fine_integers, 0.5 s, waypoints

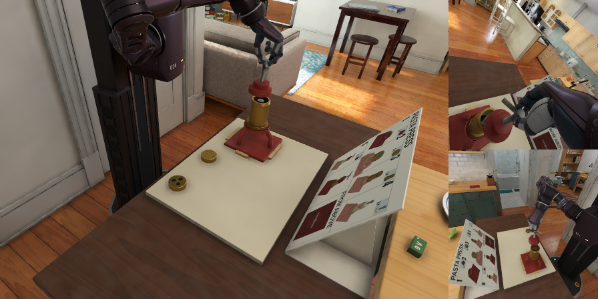R 462 -114 1156, 0 0 -100, 93 38 0, 10, tips 13 27 104, 20 49 105, 4 49 105, -8 34 48, -18 34 44. Base. Camera 620 -891 1449, -25 75 -61, 93 36 7
46186,-11401,115637,-17544,-26060,76,998,1251,2657,10386,1966,4946,10539,419,4884,10529,-815,3418,4810,-1804,3401,4373,0,0,0

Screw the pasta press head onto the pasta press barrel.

46115,-8909,113666,-18229,-25569,-7,0,1382,4255,9843,1803,4112,10214,460,4085,10130,-820,3429,4787,-1778,3404,4373,-12,-11,-1
